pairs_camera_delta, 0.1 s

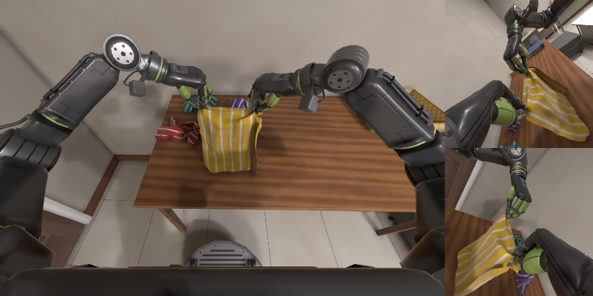R 99 -116 478, -19 42 89, -80 -59 11, 0, tips 14 41 124, 21 52 126, 4 49 125, -13 47 122, -28 49 109. L -60 -132 486, 25 47 85, -94 32 10, 0, tips 16 -39 125, 21 -53 126, 9 -51 125, -13 -47 122, -28 -49 110. Base. Head 0 52. Camera 1350, 0 -62 -79

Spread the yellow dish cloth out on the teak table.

R: position x=+0 y=-24 z=-18 rotation rx=+3.9 ry=-3.1 rz=-1.4 grip=+1 thumb thumb_x=+8 thumb_y=+44 thumb_z=-28 index index_x=-3 index_y=-28 index_z=-15 middle middle_x=+0 middle_y=-14 middle_z=-8 ring ring_x=+0 ring_y=+0 ring_z=+0 little little_x=+0 little_y=+0 little_z=+0 | L: position x=-1 y=-19 z=-21 rotation rx=+2.9 ry=+1.1 rz=-1.7 thumb thumb_x=+6 thumb_y=-46 thumb_z=-29 index index_x=-3 index_y=+29 index_z=-15 middle middle_x=-4 middle_y=+13 middle_z=-8 ring ring_x=+0 ring_y=-1 ring_z=+0 little little_x=+0 little_y=+0 little_z=+0 | head pan=+0.1 tilt=-0.1
